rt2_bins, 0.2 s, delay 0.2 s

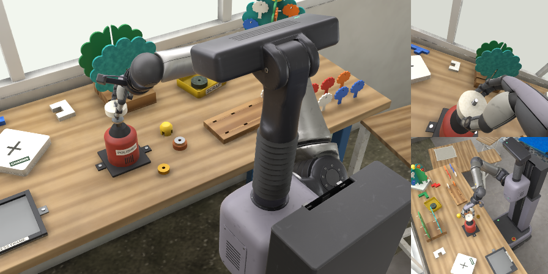R 525 64 174, 19 36 -92, 89 -47 0, 45, tips 12 9 104, 20 66 105, 5 67 105, -8 36 47. Base. Camera -339 426 853, 61 -45 -65, -59 -81 0

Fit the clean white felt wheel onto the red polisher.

0 128 128 122 128 128 128 159 128 128 128 128 128 128 128 128 128 128 128 128 128 128 128
